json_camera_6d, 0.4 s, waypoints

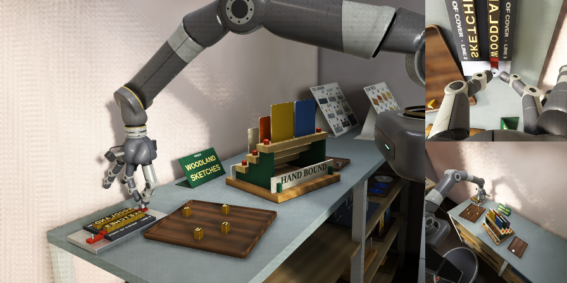R -206 154 1034, 3 97 23, -75 -13 65, 13, tips 0 -19 176, 30 125 156, 0 17 178, -30 123 158. Base. Camera 1297, -5 -98 -21
{"arm": {"position": [-0.206, 0.154, 1.034], "rotation": [-0.659, 0.191, -0.728, -0.752, -0.131, 0.647], "gripper": 0.013, "thumb": [0.000, -0.019, 0.176], "index": [0.030, 0.125, 0.156], "middle": [0.000, 0.017, 0.178], "ring": [-0.030, 0.123, 0.158]}, "base": [0.000, 0.000, 0.000]}

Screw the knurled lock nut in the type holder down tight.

{"arm": {"position": [-0.206, 0.156, 1.031], "rotation": [0.148, 0.199, -0.969, -0.989, 0.057, -0.139], "gripper": 0.013, "thumb": [0.000, -0.020, 0.175], "index": [0.030, 0.125, 0.157], "middle": [0.000, 0.018, 0.178], "ring": [-0.030, 0.124, 0.157]}, "base": [0.000, 0.000, 0.000]}
